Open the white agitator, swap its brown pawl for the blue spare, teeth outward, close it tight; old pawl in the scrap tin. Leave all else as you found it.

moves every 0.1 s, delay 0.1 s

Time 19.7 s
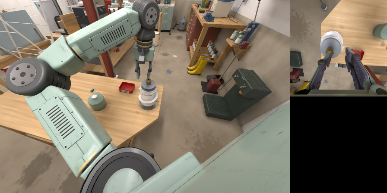C549 R500576357497600504402496520040e431544306

R510500500498514498500
R504499500499506499500
hold
hold
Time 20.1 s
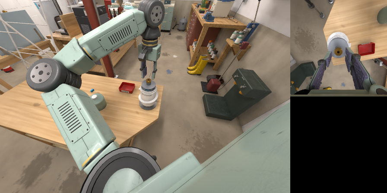C549 R505576357500600500410500543040e434547311

hold
hold
R501509500500502500500
R501518501500504500500
R500519501500503500500e495502496
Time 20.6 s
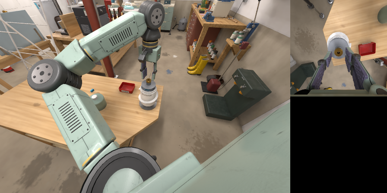C549 R505580357500600500411500546040e434549311

R500515500e496493492
R500509499500501500500e498493494
hold
hold
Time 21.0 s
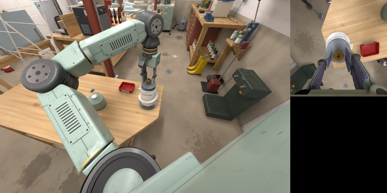C549 R505584357499600500412500547040e433547309

hold
R500500500500500499475
hold
R500500500500500500500
hold
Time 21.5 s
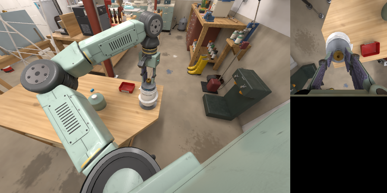C549 R505584357500600500412500547033e432547309

hold
hold
hold
hold
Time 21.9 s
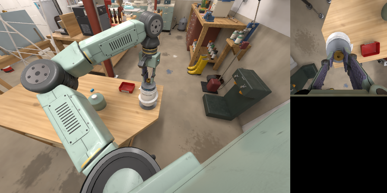C549 R505584357500600500412500547026e432547309

hold
hold
R500499501500484500500
R500499501500466500500
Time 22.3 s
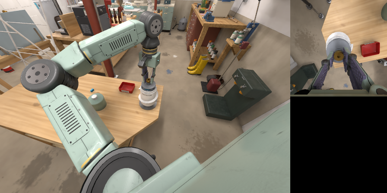C549 R505584357500600500412500547025e432547309

R500499501500454500500
R500499500500448500500
R500499500500444500500e501488494
R500499500500444500500e501495498
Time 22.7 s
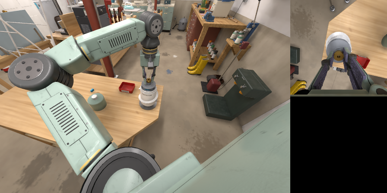C549 R505584357500600500401500487025e433540306

R500499500500444500500e500499500
R500499500500445500500e500502501
R500499500500445500500e501499500
R500498500500444500500e501499500
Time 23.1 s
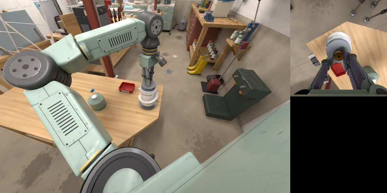C549 R505584357500600500443500418025e433540305

R500498500500445500500e500498499
R500498500500444500500e500501501
R500498500500445500500e500500500
R500498500500444500500e500500500
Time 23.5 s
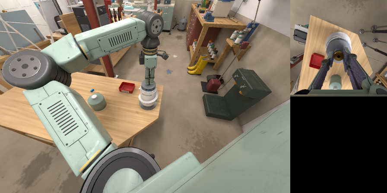C549 R505584357500600500522500403025e433540305

R500498500500445500500e501497499
R500498501500446500500e500498499
R500498501500445500500e500501501
R500498501500444500500e500499500
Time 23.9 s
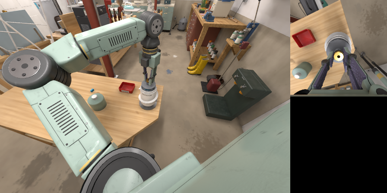C549 R505584357500600500587500451025e433539305

R500497501500445500500e500502501
R500497501501444500500e500497498
R500497501501445500500e500498499
R500497501501445500500e500498499
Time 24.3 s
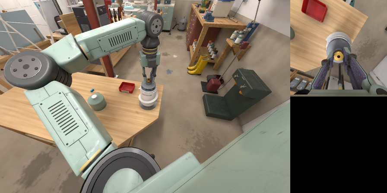C549 R505584357500600500595500532025e433539305

R500497501501445500500e501500500
R500497501500447500500e500502501
R500497501500451500500e500501501
R500497501501460500500
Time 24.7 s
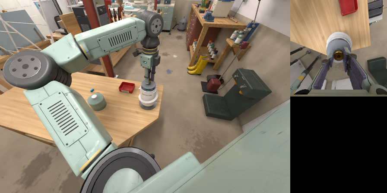C549 R505584357500600500541500591025e433540305

R500497501501478500500
R500497501500493500500
hold
hold
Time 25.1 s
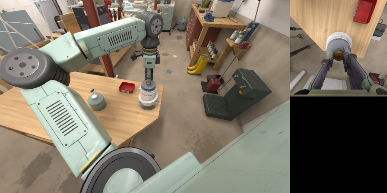C549 R505584357500600500504500600025e433538304

R500500500500500500500
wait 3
R500500500500501500510
R500500500500500500509
R500500500500500500500
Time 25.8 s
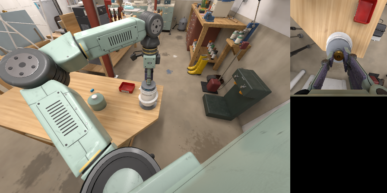C549 R505584357500600500504500600027e433538304

hold
R500500500500506500500
R500498500500521500500
R500497501500536500500
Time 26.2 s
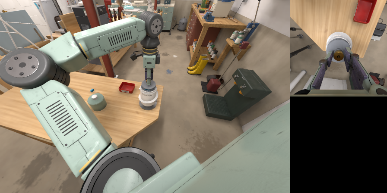C549 R505584357500600500507500600035e433538305

R500499501500547500500
R500500500500553500500e499522512
R500500500500556500500
R500501500501555500500e500506503
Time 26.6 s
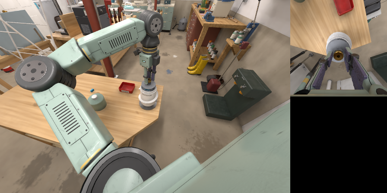C549 R505583357500600500567500574035e433546308

R500501500501555500500e500500500
R500500499500555501500e500498499
R500500500500556500500e501501501
R500500500500555500500e500499499
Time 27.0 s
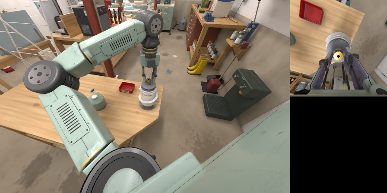C549 R505584357500600500600500500035e433548310

R500500500500555500500e500501501
R500500500500554500500e500499500
R500501500500555500500e500502501
R499500500500555500500e500499499
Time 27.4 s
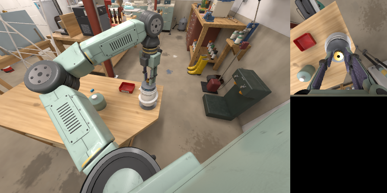C549 R505584357500600500568500427035e433548310

R500500500500555500500e500501500
R500500500500555500500e500500500
R500501500500556500500e500502501
R500500500500555500500e500498499
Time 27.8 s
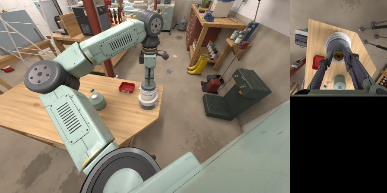C549 R505584357500600500492500400035e433548310

R500500500500555500500e500500500
R500500500501556500500e500498499
R500500500500556500500e500502501
R500500500500556500500e500499500
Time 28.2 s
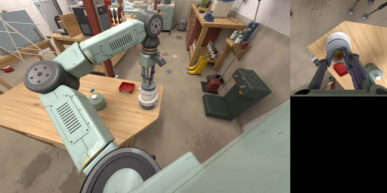C549 R505584357500600500421500439035e433548309

R500501501500556500500e500501501
R500500500500551500500e500498499
R500500500500546500500
R500500500500535500500
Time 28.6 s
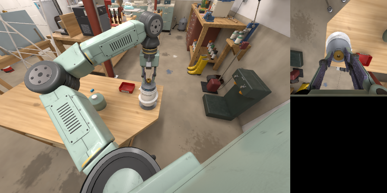C549 R505584357500600500403500525035e433549310

R500500500500519500500
R500500500
hold
R500500500500499500488
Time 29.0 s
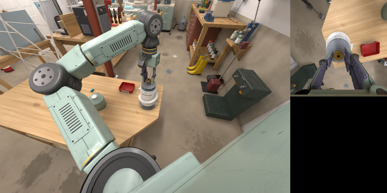C549 R505584357500600500412500548035e433551311

hold
hold
hold
hold
